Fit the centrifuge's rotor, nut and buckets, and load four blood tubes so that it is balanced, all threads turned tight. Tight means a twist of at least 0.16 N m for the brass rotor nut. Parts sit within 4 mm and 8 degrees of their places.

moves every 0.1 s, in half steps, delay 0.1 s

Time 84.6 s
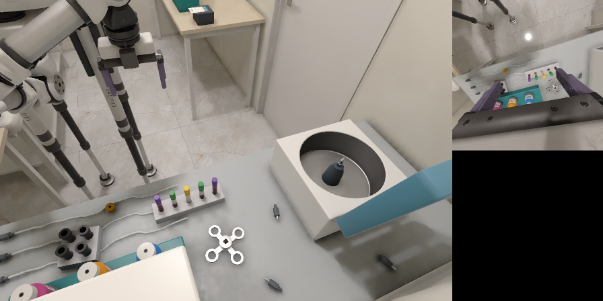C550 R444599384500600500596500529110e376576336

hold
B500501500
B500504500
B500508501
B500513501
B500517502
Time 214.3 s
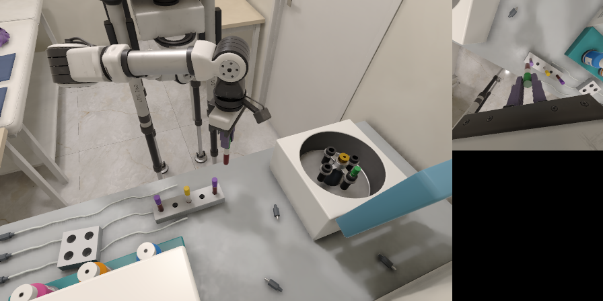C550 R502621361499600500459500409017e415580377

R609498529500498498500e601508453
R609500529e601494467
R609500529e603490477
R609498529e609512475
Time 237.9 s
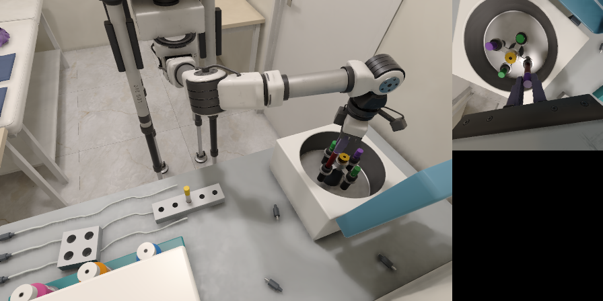C550 R577632367499600500460500408017e488587368

R498508500
R500502500
hold
hold
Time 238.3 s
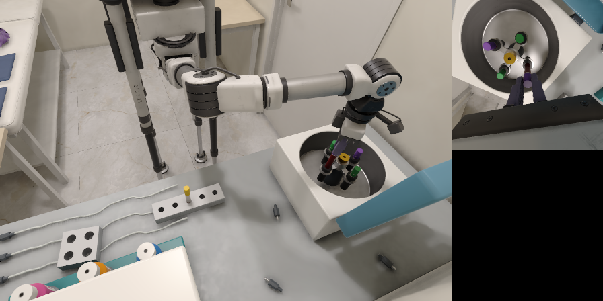C550 R577634367499600500460500408017e488588367

R500520500
R500542500
R500558498
R500560500
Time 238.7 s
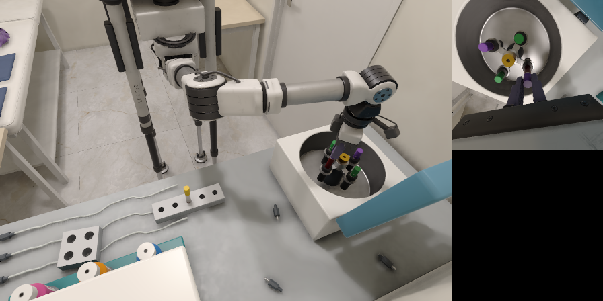C550 R577641367499600500460500408017e487591366

R500548500
R500532500500500500512
R500516498
R500506500
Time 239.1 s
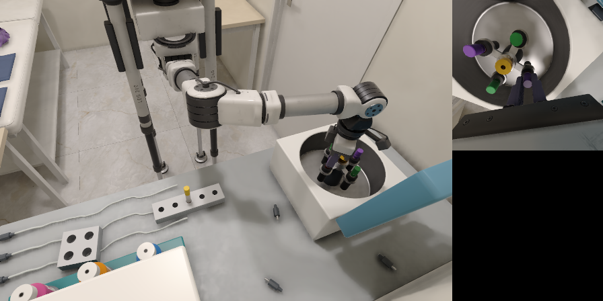C550 R577649367499600500460500408017e487594365

hold
hold
hold
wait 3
R500480500
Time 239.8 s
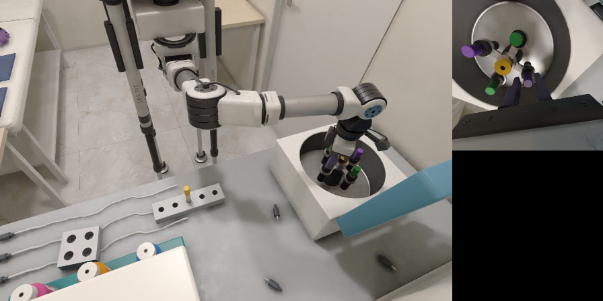C550 R577649367499600500460500408029e487594365

R498458502500500500540
R496436510500500500540
R493428522500500500540
R483434546500500500540
